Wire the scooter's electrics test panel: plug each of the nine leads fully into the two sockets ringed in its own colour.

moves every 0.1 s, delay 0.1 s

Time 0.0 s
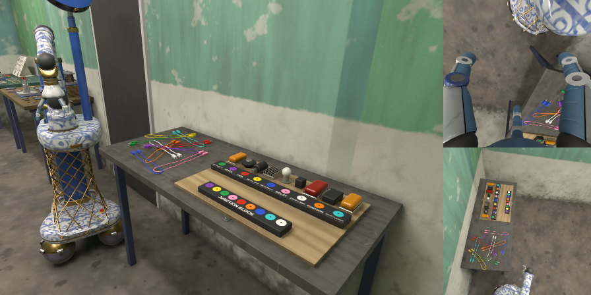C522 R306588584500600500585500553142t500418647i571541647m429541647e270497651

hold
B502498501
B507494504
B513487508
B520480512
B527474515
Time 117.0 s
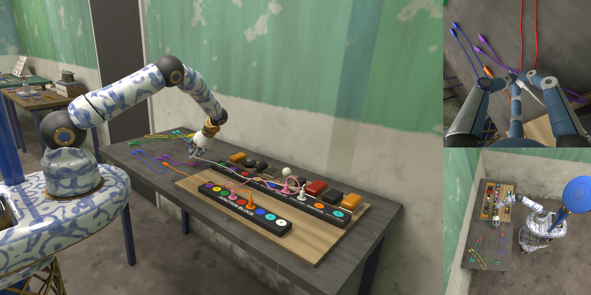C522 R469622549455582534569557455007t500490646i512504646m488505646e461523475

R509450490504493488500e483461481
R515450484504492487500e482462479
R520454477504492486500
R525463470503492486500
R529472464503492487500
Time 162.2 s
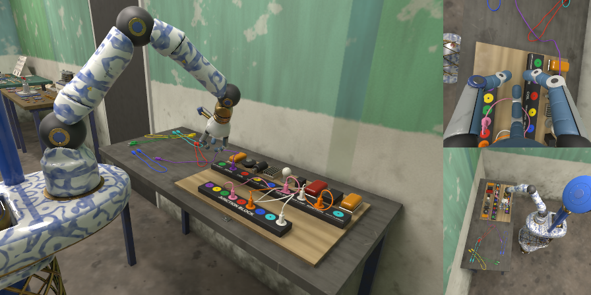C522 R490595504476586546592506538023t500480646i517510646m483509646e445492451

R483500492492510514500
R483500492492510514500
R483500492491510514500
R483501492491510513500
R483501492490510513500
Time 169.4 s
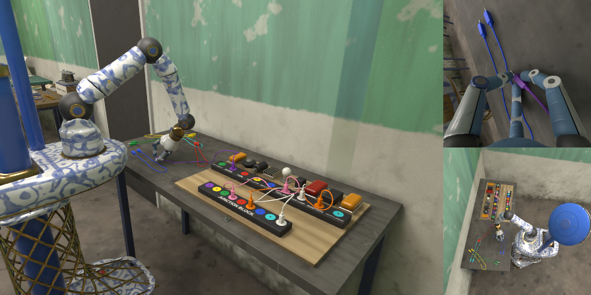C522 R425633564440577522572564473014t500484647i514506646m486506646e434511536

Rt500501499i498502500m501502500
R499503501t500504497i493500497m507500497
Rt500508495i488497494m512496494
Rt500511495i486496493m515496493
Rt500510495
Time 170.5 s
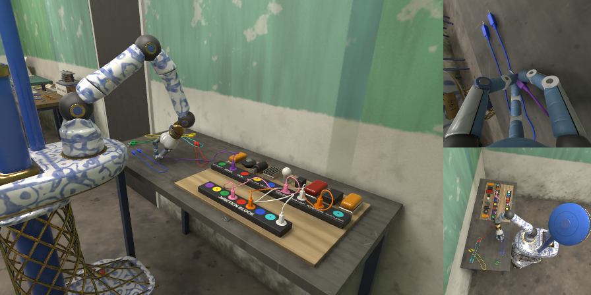C522 R425628564441577523573564474006t500491644i512504645m489504645e432508535

R505455496507494488500i485496492m515495492
R508452494508493486500m515496492
R512452491508492485500i484496492
R517455487507492485500
R524461481507492485500
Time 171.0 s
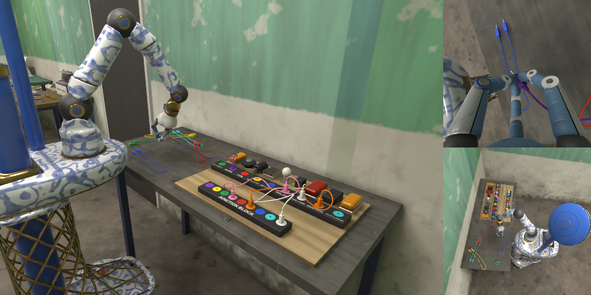C522 R430605561458587528589545491006t500491644i512504645m489504645e414488524

R529467476506491485500t500503499m516496492
R533475473506491485500i484496492
R535483471506491485500
R537491468505491484500
R538496467504492483500m516497491
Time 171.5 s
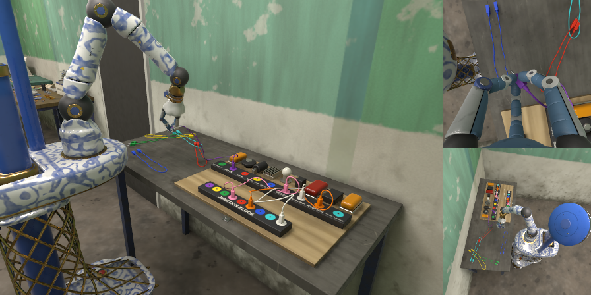C522 R448591548479592534598519510006t500491644i512504645m489504645e403480512

R538499467504492483500i483497491
R538500467503491483500
R538500467503491483500t500502499
R538500467502492483500
R537501466502492483500
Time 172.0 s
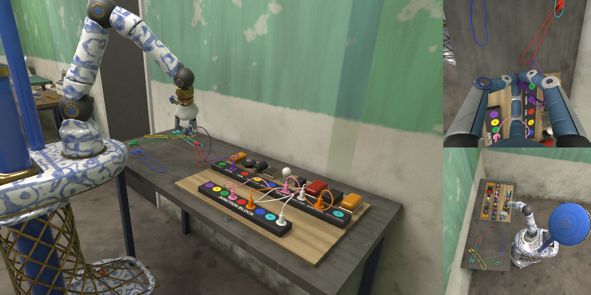C522 R469591530501592539596488526006t500491644i512504645m489504645e405480506

R536501465501491482500m517497491
R533501463501491482500
R531502461501492482500i483497491
R525504458500492482500
R517506454499492482500t500501499m516498491
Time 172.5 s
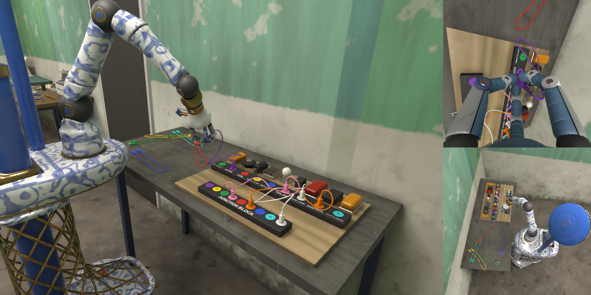C522 R489592509525586544580456541006t500491644i512504645m489504645e413484495

R504511454499493481500
R493517455499493481500i483498491
R490527464498493482500t500501500m517497491
R492536475498494484500
R496537487498496490500
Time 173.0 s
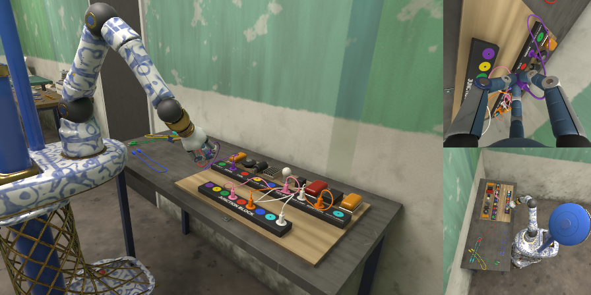C522 R488601490544577546559436550007t500491644i512504645m489505645e414488481

R498533494
R499526499499499499500
R500519500t499500500
R500509500
Rm517498491
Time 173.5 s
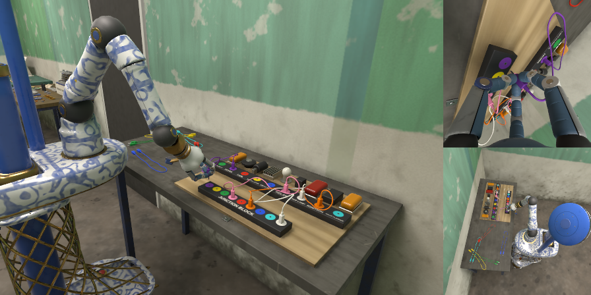C522 R488615487547575547553433552007t500491644i512504645m489504645e421497470

Ri482498491
hold
R500501500
R501503500501500498500m518498491
R501506500502500497500
R500508500503500497500
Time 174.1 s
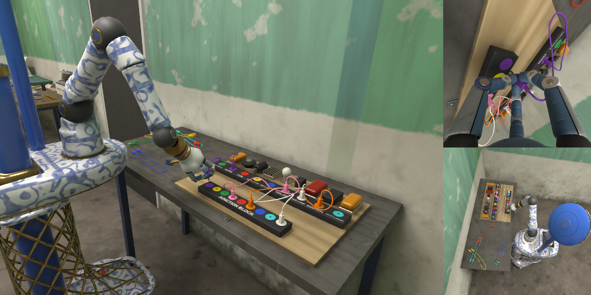C522 R488616487548574547553433552007t500491644i512505645m489505645e422498469

R500508500503500498500
R501507500
R500507500
R500506500
R500505500
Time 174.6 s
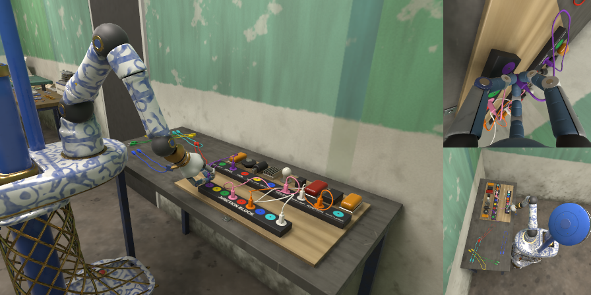C522 R488620487550571550551429550007t500491644i512505645m489505645e424502465

R500506500
R500507500
hold
hold
Ri482497490
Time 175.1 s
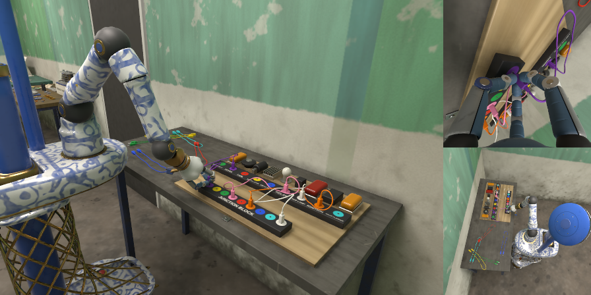C522 R488622487550571550550429549007t500491644i512505645m489505645e425504464

hold
R500502501t500502499i477494486m523494486
R500504501t500512493i467487474m533488474
R500507501t500519488i461483464m538484464
R501509501498500501500i461484464m539484463
R502509502497500503500i461484463
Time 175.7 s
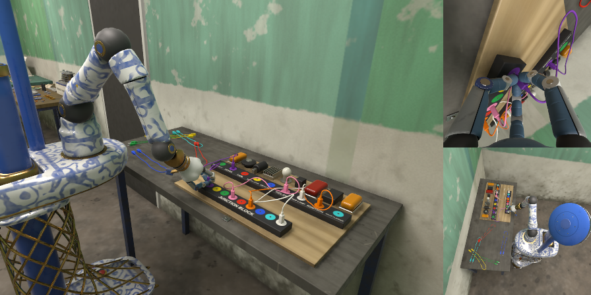C522 R488624487550571550550429549004t500494643i511505644m490505644e425505464

R502509503496500504500t500515490
R502510503496500504500t500514491i462484465m537484465
R502508502497500504500
R502507501497500503500t500520484i465481469m534481469
R502504501
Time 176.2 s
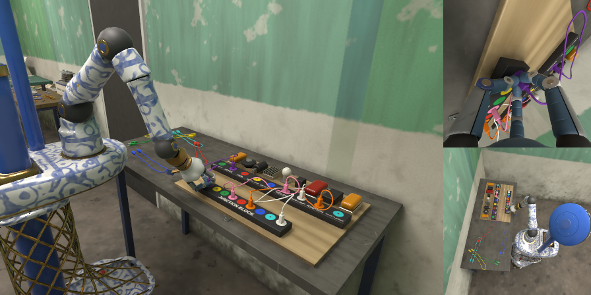C522 R488625487547576546554435553003t500496642i511506644m490506644e427504467

R501500501
R501500501t500518486
R501501501500500501500
hold
hold
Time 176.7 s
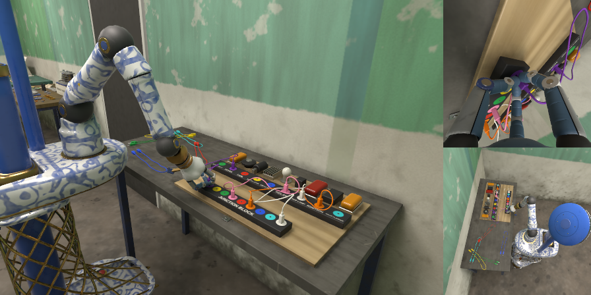C522 R488625487545577545555436554002t500497640i511505644m489505644e427503468

Rt500513491i472486479m528486479
Rt500505497i489495494m511495494
Rt500499500i500500501m499500500
Rt500499500i501500500m499500500
Rt500498500i501501500m499501500
Rt500497500i501501499m499501499
Ri502501499m499501499
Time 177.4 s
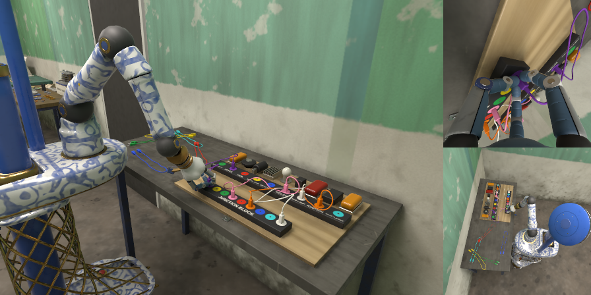C522 R488625487545577545555436554007t500495640i514506645m487506645e427503468

Rt500497500m499501499
Rt500498500i501501500m499501500
R500499500t500499500
Rt500496502i500501501m499501501
R500499500t500493504i501502501m498502501
R500499500t500491505i501502502m498502502
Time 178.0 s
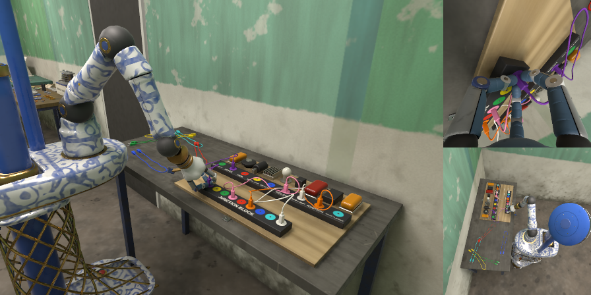C522 R488625487545577545555437554012t500492641i515507645m486507644e427503468

R500498500t500490505i501502501
R499496499t500490505m499501501
R498491498t500489504
R496486497t500491504
R494478495t500496501
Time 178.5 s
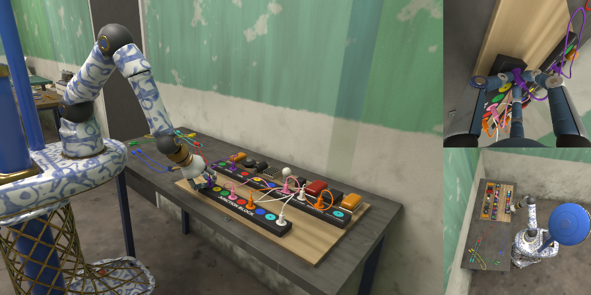C522 R488623487545577545555436554021t500482646i516509646m484509646e425501469

R493471494501501501500t500501499m500501500
R492466497503504504500i501500500m499501500
R491464502506507508500
R491466511508510511500t500501500
R492470520509511512500i500501500
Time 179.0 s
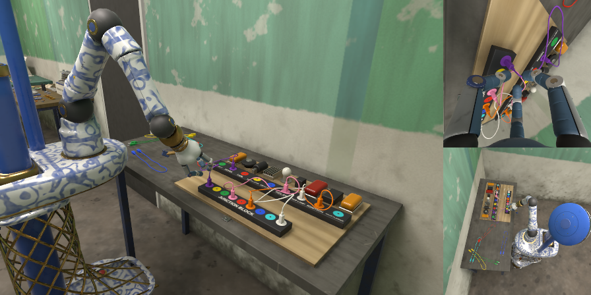C522 R484607486544578545562438548023t500480646i517509646m483510646e416491476

R493476528509512513500
R494482533508512513500
R495488537508512513500
R495492538508512513500
R496496538508512513500
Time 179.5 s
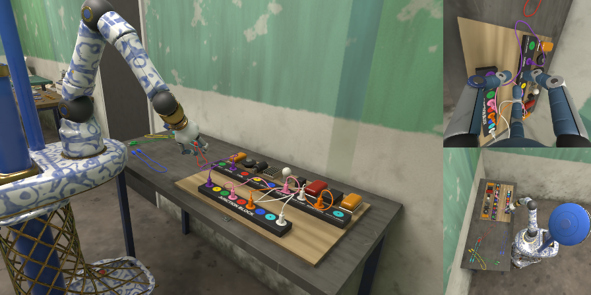C522 R480596500536580548583449523024t500480646i517510646m483510646e409483488

R497498539508512513500
R497499539508512513500
R497500539507512513500
R497501539507513513500
R498502539506513513500
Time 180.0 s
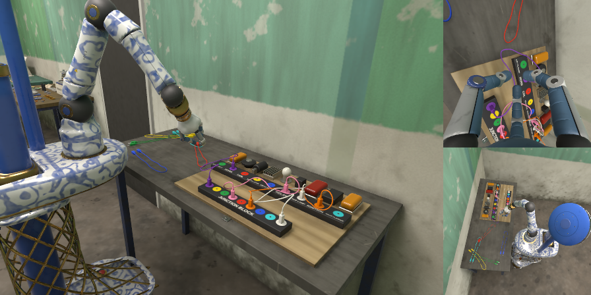C522 R477595523527581552596472495024t500480646i517510646m483510646e409482497

R497502539506512514500
R497501539506512514500
R498501538506513514500
R497501538506513514500
R497501539505512513500
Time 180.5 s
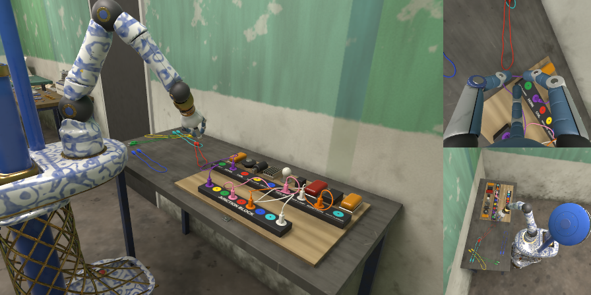C522 R476596542519582554596495473024t500480646i517510646m483510646e411483503

R497501539505512513500
R497502539505513514500
R498502538504513514500
R497502538504512514500
R497503539504512514500
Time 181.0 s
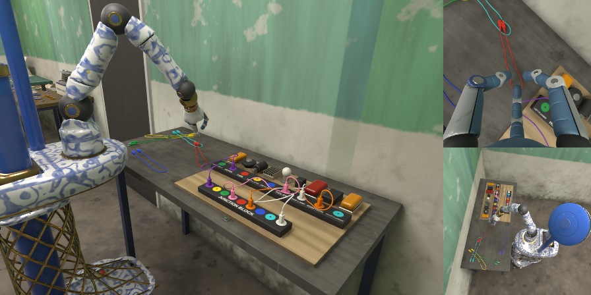C522 R474597562512581557585522452024t500480646i517510646m483510646e415486511

R497504539503513515500
R497506538503513515500
R497508537503512514500
R497510537503512514500
R497513536502513514500
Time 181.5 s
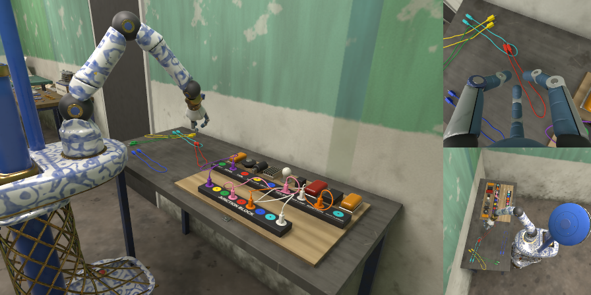C522 R472600583503580559563545436024t500480646i517510646m483510646e420491521

R497516535502513515500
R498521532502512515500
R498525528502512514500
R498529522501512514500
R498532516501511514500
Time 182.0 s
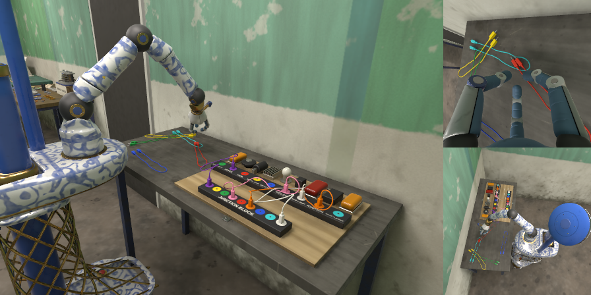C522 R471610601495578562532560427024t500480646i517510646m483510646e427501532

R499530511501509511500
R499524508501506506500
R499513504
R500504501500501501500
hold
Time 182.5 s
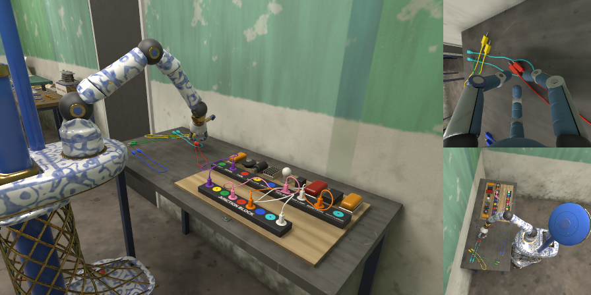C522 R470623607491577564512564424024t500480646i517510646m483510646e434512537

hold
R500507504
R501514509
R501518511
R501517510500501499500
